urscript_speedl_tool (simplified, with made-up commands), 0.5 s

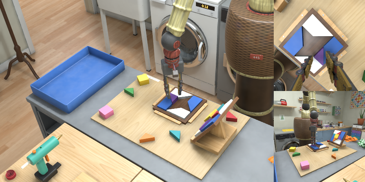R 55 1122 1301, 0 100 0, -99 0 -13, 41. Camera 1194, -7 64 76, 99 10 0

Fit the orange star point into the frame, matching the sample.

speedl(in_tool([0.139, 0.115, -0.020, 0.00, 0.00, -1.08]), a=5)
rq_move(164)
